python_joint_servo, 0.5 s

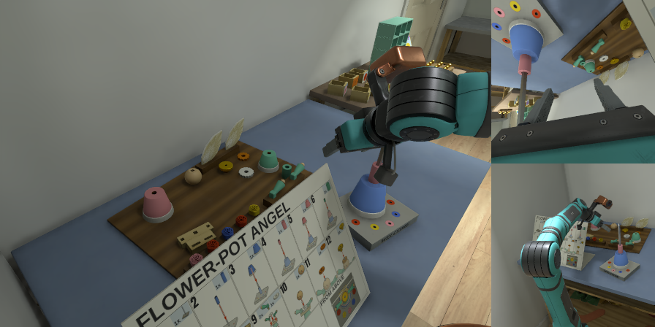R joints -23 -18 119 -39 57 68, 563 79 235, 58 -34 -74, 50 87 0, 73. Base. Camera 309 607 586, 59 -56 -58, -68 -73 1
arm.servo_j([-0.393, -0.321, 2.078, -0.686, 1.003, 1.179])
arm.gripper.move(0.073)
base.move(0.000, 0.000, 0.000)

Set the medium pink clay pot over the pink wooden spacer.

arm.servo_j([-0.494, -0.110, 1.873, -0.711, 1.056, 1.275])
